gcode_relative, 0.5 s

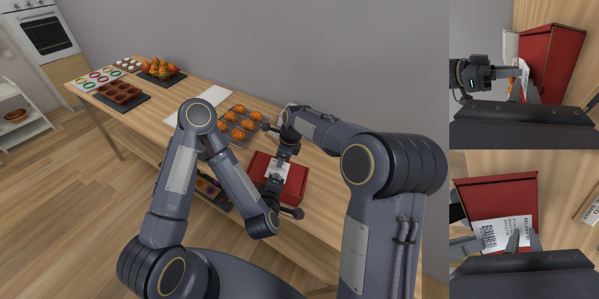R 539 -2 950, 1 0 -100, 100 -4 1, 20. L 449 0 961, 93 -4 -38, -37 2 -93, 13. Base. Camera 45 30 1527, 61 25 -75, 38 -93 0

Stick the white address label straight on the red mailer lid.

T1 G91 G1 X0.0 Y0.0 Z0.0 A0.0 B0.0 C0.0 S19.8
T2 G91 G1 X-13.4 Y1.0 Z8.0
